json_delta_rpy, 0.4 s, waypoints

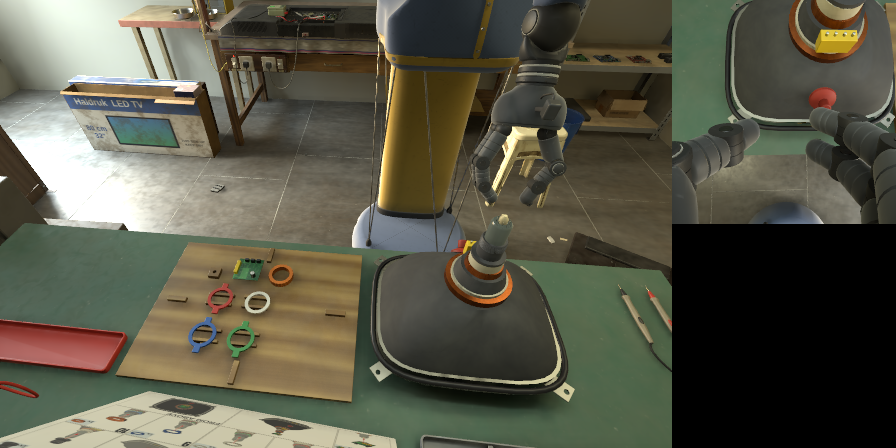R 696 35 228, 43 -4 -90, -7 -100 1, 42, tips 0 -33 176, 15 32 179, -15 31 178. Base. Camera 1207 -216 625, -71 -9 -70, -11 99 -1

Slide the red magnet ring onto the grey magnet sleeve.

{"arm": {"position": {"x": -29.7, "y": 30.9, "z": -157.5}, "rotation": {"roll": 0.3, "pitch": 1.1, "yaw": 3.9}, "thumb": {"thumb_x": 0.0, "thumb_y": 0.4, "thumb_z": -0.3}, "index": {"index_x": 0.0, "index_y": -0.1, "index_z": 0.1}, "middle": {"middle_x": 0.0, "middle_y": 0.2, "middle_z": -0.2}}, "base": {"forward": -0.1, "left": 0.0, "turn_left": 0.0}}
